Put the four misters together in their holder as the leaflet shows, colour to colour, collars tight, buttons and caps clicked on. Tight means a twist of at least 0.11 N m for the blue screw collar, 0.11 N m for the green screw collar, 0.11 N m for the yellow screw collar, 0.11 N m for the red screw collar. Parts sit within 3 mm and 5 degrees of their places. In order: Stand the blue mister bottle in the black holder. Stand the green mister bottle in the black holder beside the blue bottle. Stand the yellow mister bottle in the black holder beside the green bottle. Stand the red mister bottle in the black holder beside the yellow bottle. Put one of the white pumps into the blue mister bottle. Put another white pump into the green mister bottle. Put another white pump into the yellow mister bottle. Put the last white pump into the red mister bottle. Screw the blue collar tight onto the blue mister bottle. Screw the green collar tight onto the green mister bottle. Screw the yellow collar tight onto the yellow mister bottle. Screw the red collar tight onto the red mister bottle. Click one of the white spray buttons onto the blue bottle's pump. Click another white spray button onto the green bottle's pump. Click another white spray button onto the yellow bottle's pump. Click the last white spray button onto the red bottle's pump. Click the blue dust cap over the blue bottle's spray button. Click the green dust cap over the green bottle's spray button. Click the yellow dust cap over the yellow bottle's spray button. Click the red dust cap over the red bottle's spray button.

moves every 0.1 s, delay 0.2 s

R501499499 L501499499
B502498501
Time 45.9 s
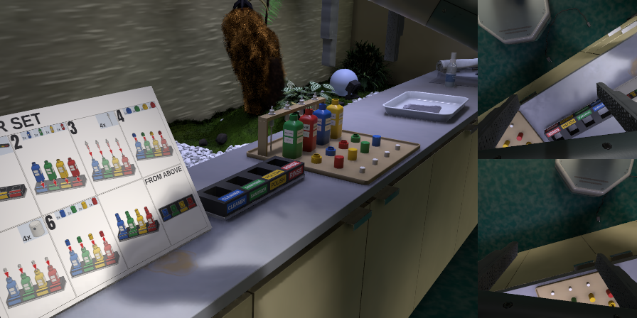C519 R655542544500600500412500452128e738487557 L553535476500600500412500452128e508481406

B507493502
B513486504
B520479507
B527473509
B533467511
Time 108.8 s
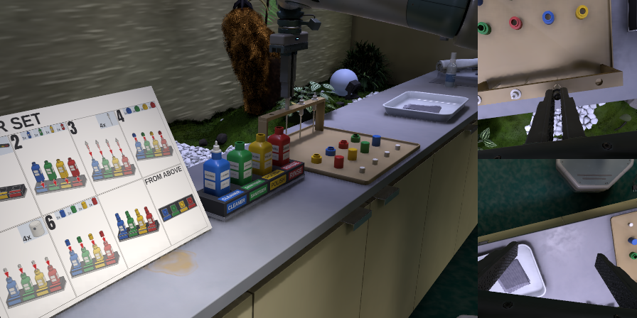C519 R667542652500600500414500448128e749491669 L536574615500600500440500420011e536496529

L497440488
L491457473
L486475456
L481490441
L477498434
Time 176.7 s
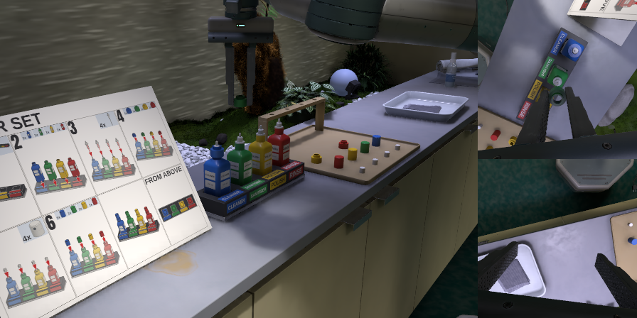C519 R667542651500600500414500448128e749490669 L502563519500600500400500501027e540509443

L501530500500492500500
L501536500
L501536499
L501532499
L501524499
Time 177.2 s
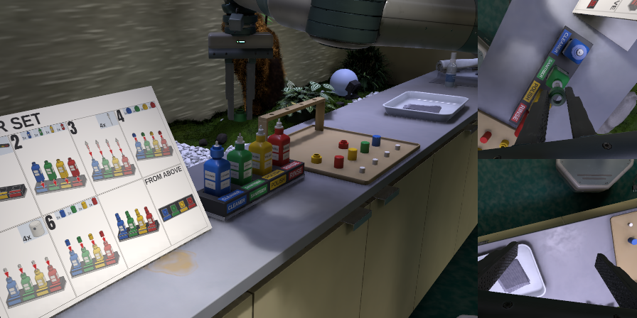C519 R667542651500600500414500448128e749490669 L502572519500600500400500494027e540511443

L501516500
L501509500
L501507500
L502507500500499500500
L502507500
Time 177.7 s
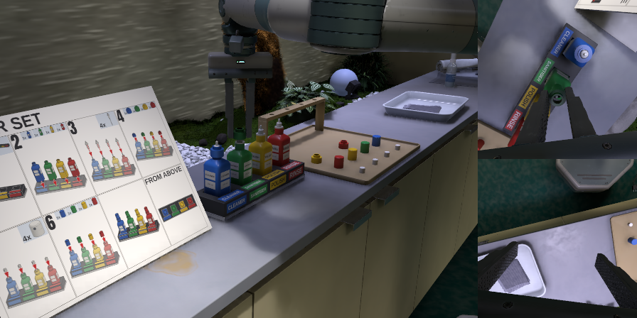C519 R667542651500600500414500448128e749490669 L502581519500600500400500494027e540513443

hold
L501502500
hold
hold
hold
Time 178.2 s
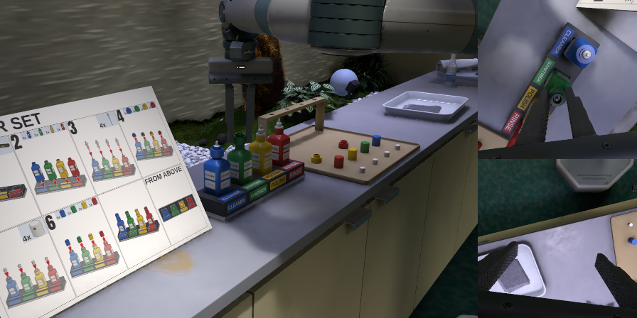C519 R667542651500600500414500448128e749490669 L502583519500600500400500493027e540514443

hold
L501500500
L501501500500504500500
L501501500500523500500
L501501499500545501500
L501501499501562501500
L501501499501570500500
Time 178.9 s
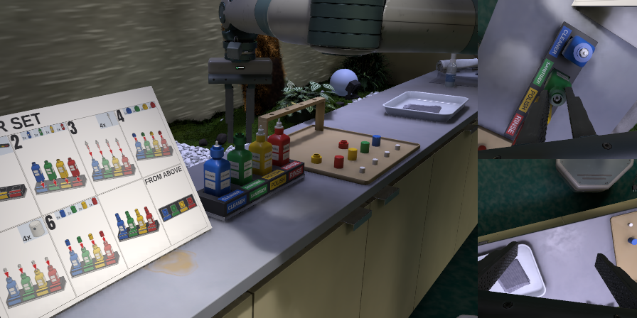C519 R667542651500600500414500448128e749490669 L502584519500600500401500512027e540514443

L501501499500574500500e500498501
L501501500500575500500
L501501500500575501500
L501501499500575501500
L501501499500576501500
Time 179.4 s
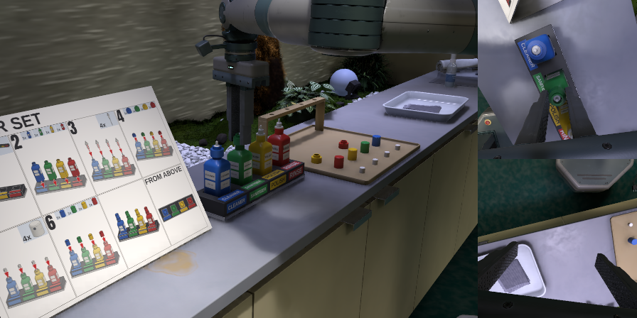C519 R667542651500600500414500448128e749490669 L502584519500600500445500584027e540514443

L501501499500576500500
L501501499500576500500e500496502
L501501500500575500500
L501501500500575500500
L501501499500575501500
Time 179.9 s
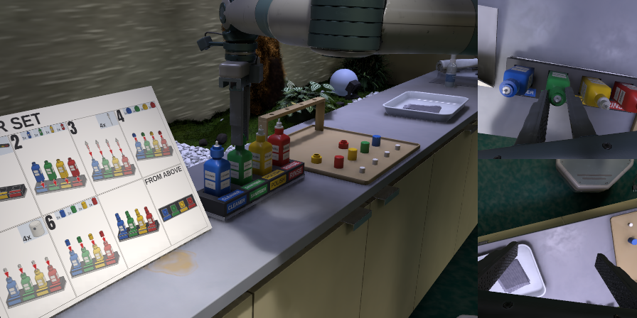C519 R667542651500600500414500448128e749490669 L502584519500600500551500586027e540514443

L501501499501576500500
L501501499501576500500
L501501500500576500500
L501501500500575501500
L501501500500575501500e500498501
